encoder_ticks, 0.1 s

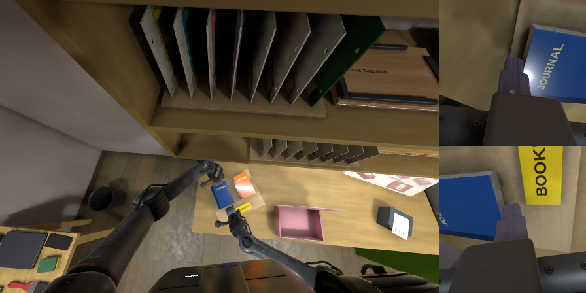R joints -20 19 -58 89 29 -43 106, 176 -59 43, 34 11 -93, -89 -29 -35, 0. L joints 33 2 -75 48 -54 -41 42, 350 0 42, -9 -2 -100, -95 -31 9, 0. Torso joints 781. Base. Head -5 69. Camera 216 -5 1008, 36 -3 -93, -9 -100 0
1818,2264,1391,3066,2378,1562,3259,0,2427,2070,1190,2589,1436,1585,2529,0,781,0,0,2048,1991,2830

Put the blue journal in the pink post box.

1826,2254,1395,3038,2363,1576,3270,0,2424,2057,1180,2558,1462,1599,2509,0,780,0,0,2048,1991,2830
